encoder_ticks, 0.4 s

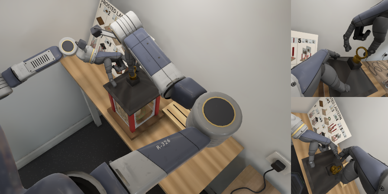R joints 8 92 -85 83 73 -79 49, 491 63 318, -19 -9 -98, 87 44 -21, 42, tips 11 20 124, 24 77 125, 6 77 125, -10 40 66, -22 40 60. L joints 74 39 -85 98 88 -49 11, 486 104 243, -8 -83 -55, -99 15 -8, 96, tips 15 9 123, 24 -103 125, 6 -103 125, -10 -40 66, -22 -39 59. Torso joints 686. Base. Camera 138 -306 900, 42 36 -83, 67 -74 1
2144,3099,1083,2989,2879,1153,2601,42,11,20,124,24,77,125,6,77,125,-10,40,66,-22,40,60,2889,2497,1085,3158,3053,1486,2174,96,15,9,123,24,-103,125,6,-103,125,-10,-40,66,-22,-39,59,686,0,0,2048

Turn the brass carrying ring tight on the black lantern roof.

2144,3095,1161,2956,2991,1166,2232,47,15,15,124,24,77,125,6,77,125,-10,40,66,-21,40,59,2889,2492,1081,3153,3049,1489,2169,81,13,5,124,24,-104,125,5,-100,126,-10,-41,65,-21,-39,59,689,0,0,2048
